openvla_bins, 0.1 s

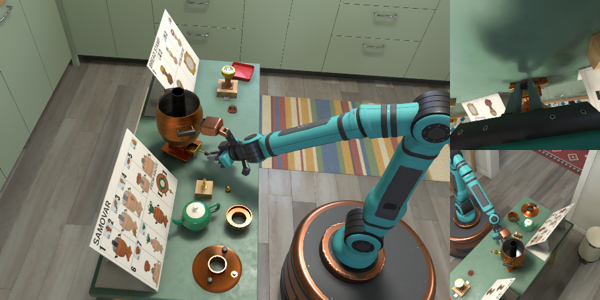R -49 21 1516, -69 12 72, -48 67 -57, 14. Base. Camera 1194, 4 -66 -75

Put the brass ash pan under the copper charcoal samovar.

126 127 129 130 126 130 28 128 128 128
